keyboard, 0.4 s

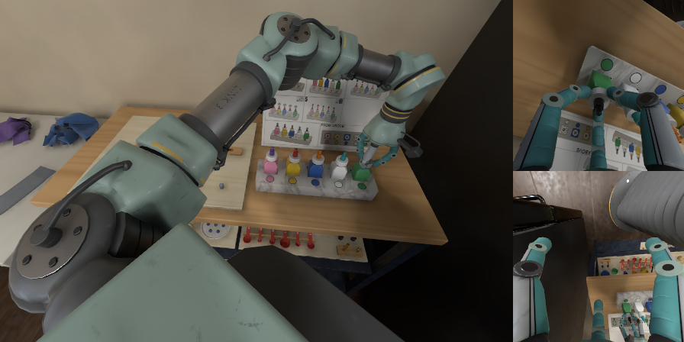R 394 281 -11, 0 100 0, -76 0 65, 142, tips 0 -82 147, 71 41 147, -71 41 147. L 314 432 415, 0 100 0, -66 0 -75, 28, tips 0 22 146, 19 -10 146, -19 -11 146. Base. Head 41 49. Camera 1402, 0 75 66, 100 0 0

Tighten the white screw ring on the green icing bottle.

L> r1 q18 z6 thumb 0 5 1 index 7 -4 2 middle -6 -4 2
